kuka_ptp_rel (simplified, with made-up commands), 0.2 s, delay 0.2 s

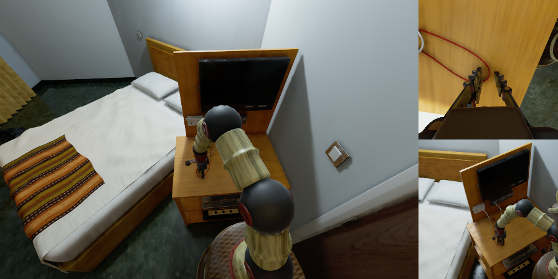R joints -7 26 41 88 0 24 96, 565 63 796, 1 0 -100, -100 -1 -1, 30. Torso joints 252. Base. Camera 53 170 1741, 63 -19 -75, -29 -96 0

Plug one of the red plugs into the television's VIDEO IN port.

PTP_REL {A1 0.09, A2 0.50, A3 0.14, A4 -0.25, A5 -0.12, A6 -0.27, A7 0.51}
